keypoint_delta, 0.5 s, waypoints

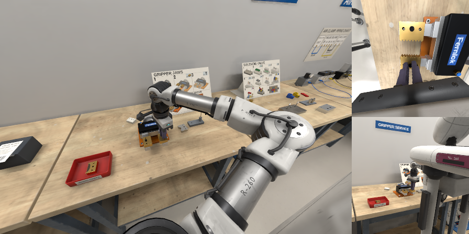R -61 414 392, 0 100 0, -55 0 83, 9. Base. Camera 1384, 0 61 79, 100 0 0

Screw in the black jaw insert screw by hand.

R500500500487500505513500496 B500500500
